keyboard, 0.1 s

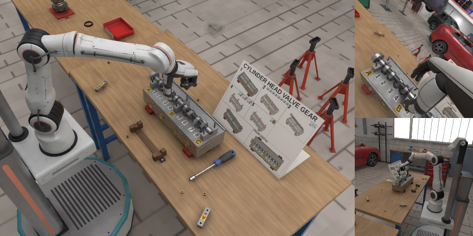R -2 987 1000, -2 100 -4, 62 5 78, 75, tips 21 18 177, 34 115 178, 9 115 178, -14 57 93, -31 55 85. Base. Camera 1178, 0 76 65, 100 0 0

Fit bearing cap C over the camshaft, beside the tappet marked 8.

> z4 thumb 0 -7 1 index -2 8 2 middle -1 -13 -4
